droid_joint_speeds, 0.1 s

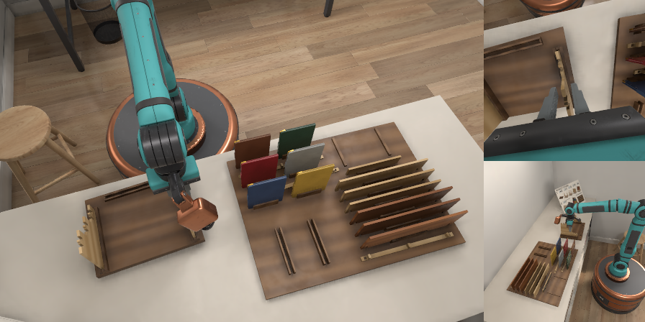R joints 13 -6 109 0 77 -4, 578 -119 109, 0 -1 -100, 15 99 -1, 26. Base. Camera 998 -154 930, -45 23 -86, 47 88 -1

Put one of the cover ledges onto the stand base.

[-0.06, -0.01, -0.30, 0.00, 0.31, 0.06, 0.76, 0.000, 0.000, 0.00]
